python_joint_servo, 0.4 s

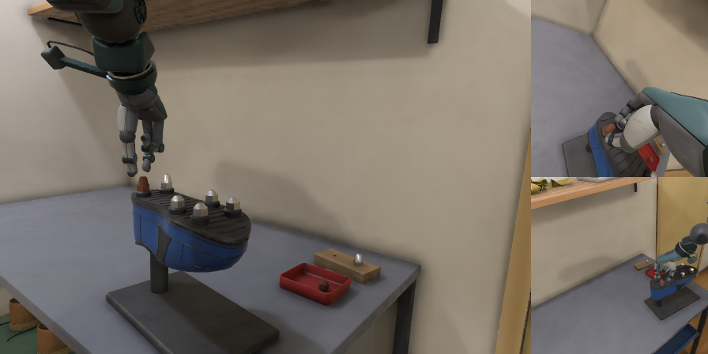R joints -54 0 104 39 9, 340 420 236, -7 6 -100, 68 73 0, 15, tips 15 26 125, 15 68 125, 6 44 74. Torso joints 468. Base. Camera 209 -186 328, 51 84 -17, 86 -51 4
arm.servo_j([-0.942, -0.008, 1.823, 0.676, 0.155])
arm.gripper.move(0.015)
arm.move_thumb(0.015, 0.026, 0.125)
arm.move_index(0.015, 0.068, 0.125)
arm.move_middle(0.006, 0.044, 0.074)
torso.move(0.468)
base.move(0.000, 0.000, 0.000)

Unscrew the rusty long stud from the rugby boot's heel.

arm.servo_j([-0.937, 0.012, 1.836, 0.641, 0.170])
arm.move_index(0.015, 0.067, 0.125)
arm.move_middle(0.007, 0.044, 0.073)
